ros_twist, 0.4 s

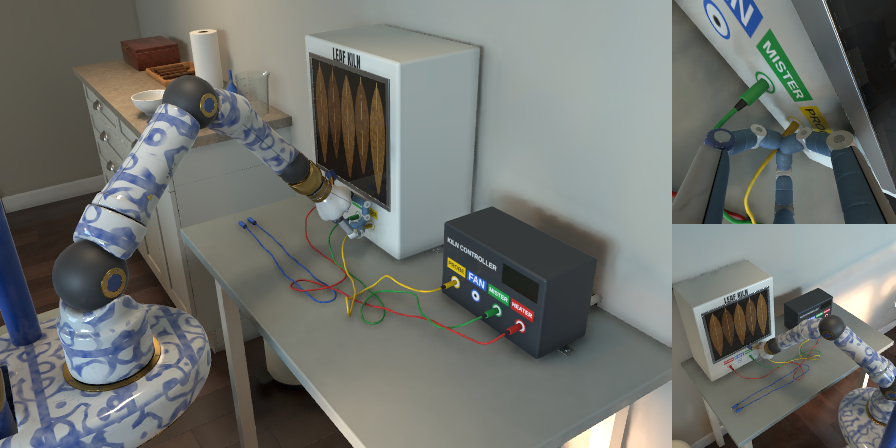R 690 215 51, 65 -7 -76, 29 -90 34, 1, tips 0 -10 133, 3 2 130, -10 6 134. Base. Camera -9 -947 758, 42 78 -46, 87 -49 -5

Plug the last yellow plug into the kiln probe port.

twist: {linear: {x: -0.012, y: -0.001, z: 0.000}, angular: {x: 0.00, y: 0.00, z: 0.01}}
gripper: {position: 0.000}
thumb: {thumb_x: 0.000, thumb_y: -0.003, thumb_z: 0.002}
index: {index_x: 0.002, index_y: 0.001, index_z: 0.001}
middle: {middle_x: -0.003, middle_y: 0.001, middle_z: 0.004}
cmd_vel: {linear: {x: 0.000, y: 0.000}, angular: {z: 0.000}}
